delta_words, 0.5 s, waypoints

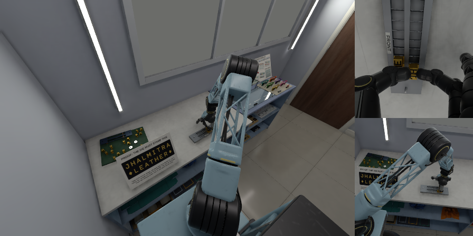R 257 893 822, 2 100 1, -55 1 83, 8, tips 0 -17 158, 30 98 176, 0 14 160, -30 95 176. Base. Camera 1732, 0 69 72, 100 0 0

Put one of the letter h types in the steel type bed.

R right 0 open 5t500497500i500501500m500503500r500500500 B500500500
